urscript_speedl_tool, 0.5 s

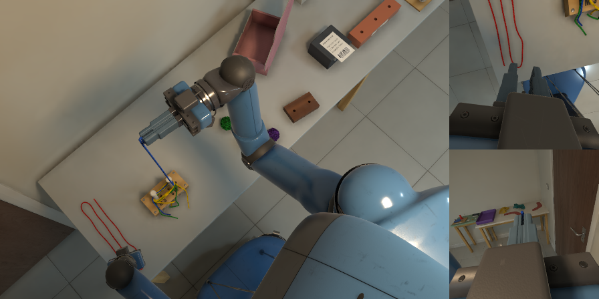R -150 806 281, -79 -2 -62, -62 0 79, 2. L -293 1399 91, -9 96 26, 94 0 34, 22. Base. Camera 2366, 0 95 30, 100 0 0

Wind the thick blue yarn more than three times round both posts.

speedl(in_tool([-0.030, 0.022, 0.216, 0.00, 0.00, 0.00]), a=5) # right
rq_move(254) # right
speedl(in_tool([0.000, 0.000, 0.000, 0.00, 0.00, 0.00]), a=5) # left
rq_move(196) # left
set_base([0.000, 0.000, 0.000])
